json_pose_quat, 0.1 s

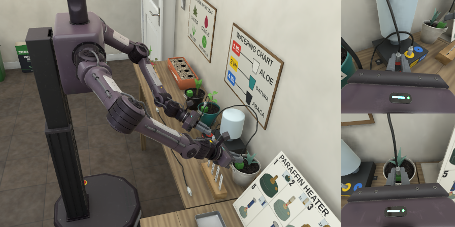R 609 -453 135, 87 5 -49, 6 -100 0, 13. L 588 -174 65, 73 -59 -34, -63 -78 0, 13. Base. Camera 81 -1251 1000, 23 78 -58, 97 -26 3
{"right": {"position": [0.609, -0.453, 0.135], "rotation": [0.015, -0.864, -0.028, -0.503], "gripper": 0.013}, "left": {"position": [0.588, -0.174, 0.065], "rotation": [0.190, 0.772, -0.272, 0.542], "gripper": 0.013}, "base": [0.000, 0.000, 0.000]}

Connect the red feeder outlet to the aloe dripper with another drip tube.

{"right": {"position": [0.610, -0.453, 0.134], "rotation": [0.017, -0.869, -0.031, -0.494], "gripper": 0.027}, "left": {"position": [0.588, -0.175, 0.063], "rotation": [0.185, 0.777, -0.275, 0.535], "gripper": 0.026}}
